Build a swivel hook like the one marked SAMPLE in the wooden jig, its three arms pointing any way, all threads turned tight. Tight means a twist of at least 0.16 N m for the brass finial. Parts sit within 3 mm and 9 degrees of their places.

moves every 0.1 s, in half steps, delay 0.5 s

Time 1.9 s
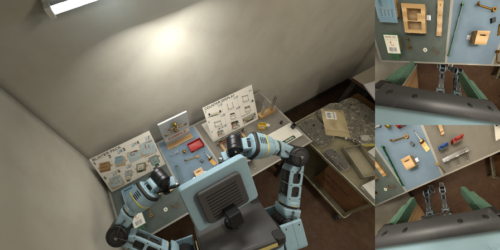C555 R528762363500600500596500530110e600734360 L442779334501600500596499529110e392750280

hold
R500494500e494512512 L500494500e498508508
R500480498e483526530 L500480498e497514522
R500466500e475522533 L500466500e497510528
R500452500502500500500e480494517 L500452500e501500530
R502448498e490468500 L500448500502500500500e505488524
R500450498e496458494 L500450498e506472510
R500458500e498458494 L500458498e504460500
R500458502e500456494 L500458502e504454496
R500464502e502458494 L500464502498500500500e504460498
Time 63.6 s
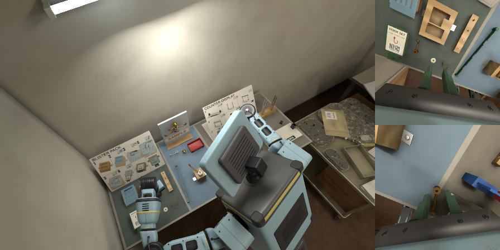C555 R526840380500600500534500594038e562759444 L422803335500600500580500561024e433758259

R500508500
R500508500500500500462
hold
hold
hold
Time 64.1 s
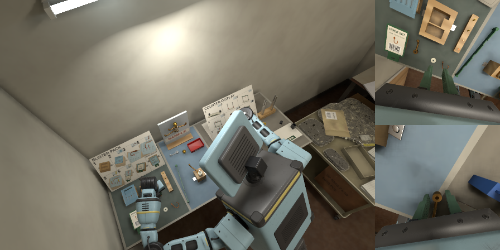C555 R526847380500600500535500594038e561765443 L422803335500600500580500561024e433758259

hold
hold
hold
hold
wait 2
R488480500500506500500
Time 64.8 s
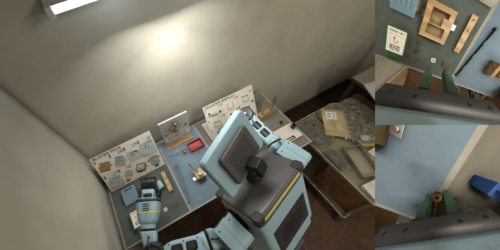C555 R526847380500600500535500594021e562765443 L422803335500600500580500561024e433758259

R470450499500514500500e490462496
R438424498500528500500
R414414500498540498500
R402412499498546500500
R398414499498546500500
R398416499500546500500
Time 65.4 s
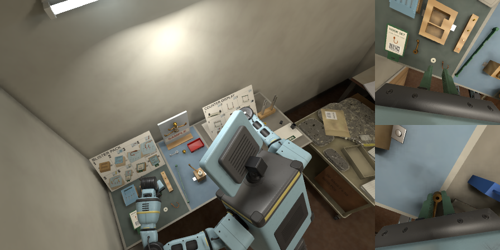C555 R523842380500600500539500592021e561761443 L422803335500600500580500561024e433758259

R400418499500546500500
R410432498500542500500
R424454498500536500500e465476461
R452488501500522502500
R480514501500510502500
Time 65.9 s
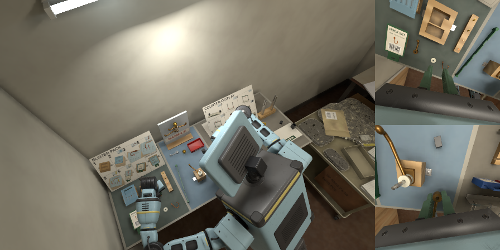C555 R495816379501600499576500565021e551750435 L422803335500600500580500561024e433758259

R496520502
hold
hold
hold
hold
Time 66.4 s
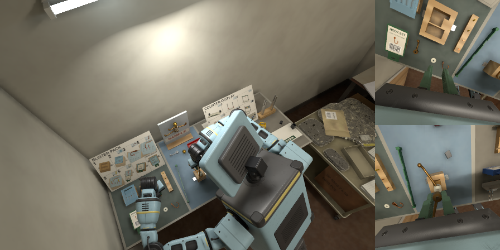C555 R481811378500600498589501547021e542747426 L422803335500600500580500561024e433758259

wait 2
R502500498
R504502494
R504504490
R504506490
R504506490
R504504490
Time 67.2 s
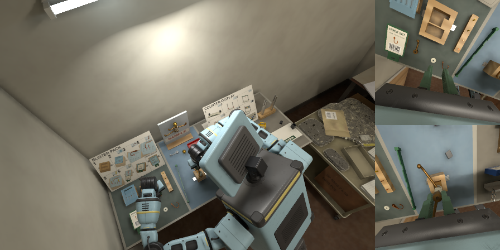C555 R482811378500600498588501547021e542747427 L422803335500600500580500561024e433758259

R504504490
R504504494
R502506496
R500506500
R500508500
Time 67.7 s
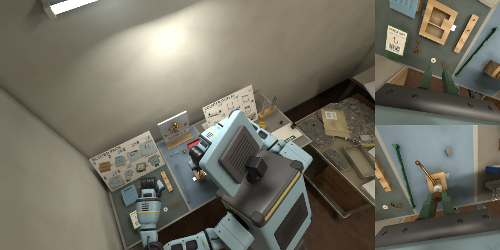C555 R483812376500600498588501547021e542747426 L422803335500600500580500561024e433758259

R500510500
R500510500
R500510500
R500510500
R500510500
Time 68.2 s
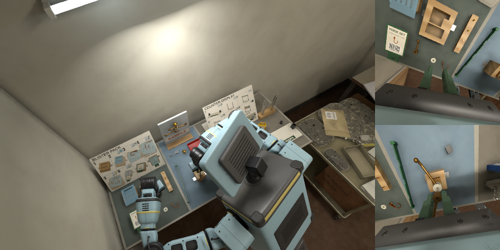C555 R483814375500600498588501547021e542748426 L422803335500600500580500561024e433758259

R500510500
hold
R500502500
hold
hold
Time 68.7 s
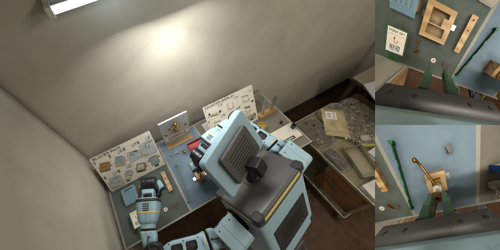C555 R483817375500600498588501547021e541750426 L422803335500600500580500561024e433758259

R500518500
R500534500
R500532500
R500520500500500500513
R500510500
hold
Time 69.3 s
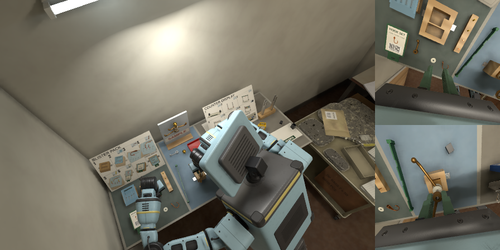C555 R483819375500600498588501547021e541751426 L422803335500600500580500561024e433757259

R500500500
hold
hold
R500472500 L502508492500484500520
R504442502 L502518484500468500500
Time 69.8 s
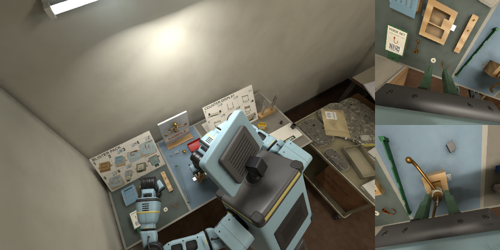C555 R483824375500600498588501547034e540754426 L422803335500600500580500561024e433758259

R518422516e524452517 L505530476500452500500
R537416533e545450531 L507538472500440500500
R561426556e569454548 L507550468500434500500
R578442570 L507560470502434500500
R588450576 L507578470502438500500
R588450576 L505588474500444500500
R588450578502500498500e607480543 L502588482500462500500
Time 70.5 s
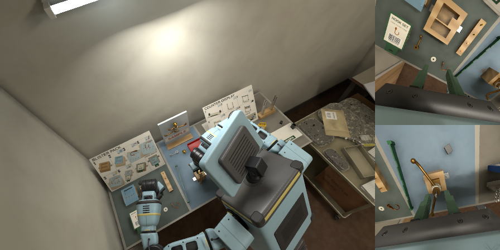C555 R485812377500600498588501547034e546745430 L422808331500600500560500580044e434760254

R584452574e607484535 L502576492500482500500
R574458566e595490525 L500552496500494502500
R563468556e580494516 L500530500
R545484539 L500512500500500500500
R525498523 L500504500
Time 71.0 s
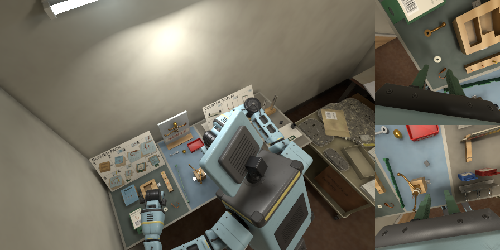C555 R509794399499600499588501547034e573738444 L424829323500600500506500600044e437766247

R510506510
hold
hold
hold
L502518506
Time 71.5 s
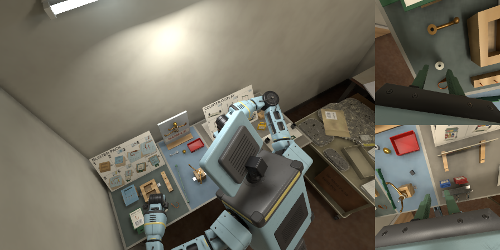C555 R523788412500600499588501547034e591738449 L424837323500600499503501600044e437768248

L504538512502500500500
R500500500 L502544510
L502540504
L500530502
L500520500
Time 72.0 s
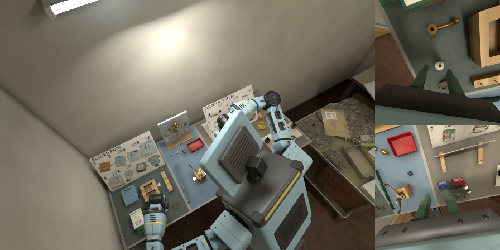C555 R524788412500600499588500547034e592738449 L425839323500600500503500600044e437768248

hold
hold
hold
L500504500500500500460
L500504500500500500460
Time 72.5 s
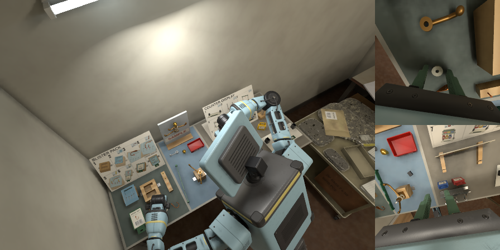C555 R524788412500600499588500547034e592738449 L425847325500600501503499600044e436771251

L500506500500500500466
hold
hold
hold
L502478500
L506452504500502500500
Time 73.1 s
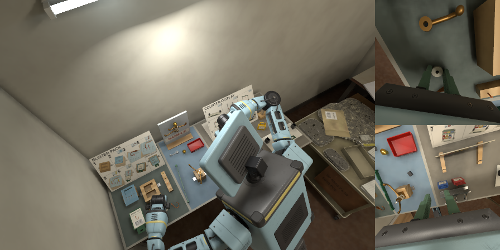C555 R524788412500600499588500547034e592738449 L425847325500600501503499600026e436771250

L525434525500512500500
L549434547498526500500e485478538
L566442566498536500500
L574456574500540500500
L582462580500542500500
L582462580500542500500
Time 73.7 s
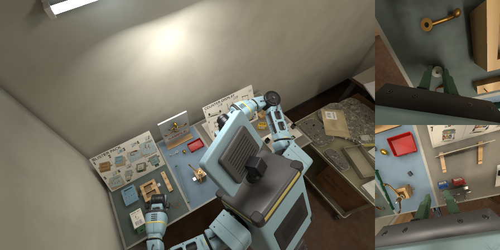C555 R523788412500600499588500547034e592738449 L426841325500600501505499600025e436769251

L582462580500542500500e491488600
L580462578500542498500e497482600
L582462580500542498500e503480604
L580464578500542500500e511482606
L580462578500542500500e519482607
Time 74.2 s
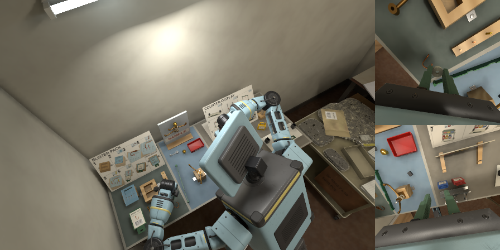C555 R524788412500600499588500547034e592738449 L445827344500600500539500592025e431767271

L578464576500540500500e525482601
L570470566500536498500e528484587
L555478553500530500500
L535492535502520500500
L521502521502510500500
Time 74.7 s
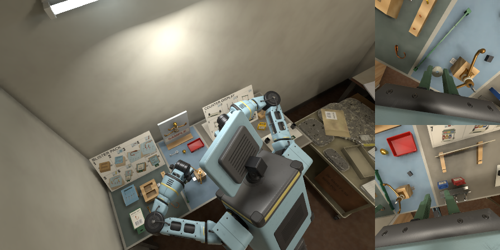C555 R524788412500600499588500547034e592738449 L467817366500600500572500570025e432761299

L510504508
L502502502500502500500
hold
hold
hold
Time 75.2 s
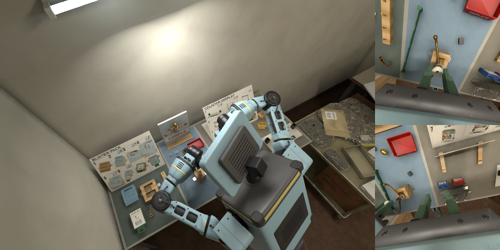C555 R524788412500600499588500547034e592738449 L482812380500600500588499548025e438759316

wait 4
L502502498
L504504494
L504504492
L504504492
L506506490
L506506490
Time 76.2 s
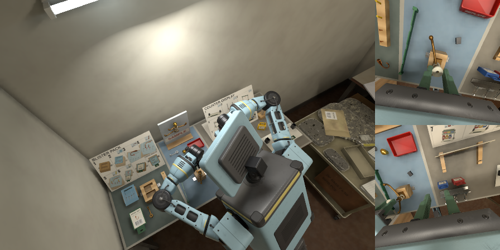C555 R524788412500600499588500547034e592738449 L482812380500600500588499547025e438759316

L504504490
L504504492
L506506492
L504506494
L502506498
